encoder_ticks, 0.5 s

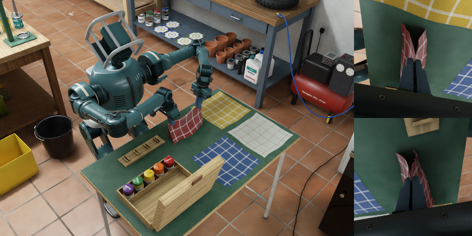R joints 100 3 -91 106 -83 74 12, 312 115 117, 0 22 -98, -100 -1 0, 2. L joints 108 90 -99 131 -75 89 -48, 306 312 116, 0 -21 -98, 100 0 0, 2. Torso joints 264. Base. Camera 1345 -798 1333, -56 51 -65, 68 74 0
3188,2087,1011,3253,1103,2893,2186,2,3272,3071,926,3543,1194,3055,1503,2,264,0,0,2048

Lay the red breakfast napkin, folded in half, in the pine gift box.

3239,2104,1079,3233,1177,2954,2162,1,3322,3026,1003,3513,1282,3139,1553,6,264,0,0,2048
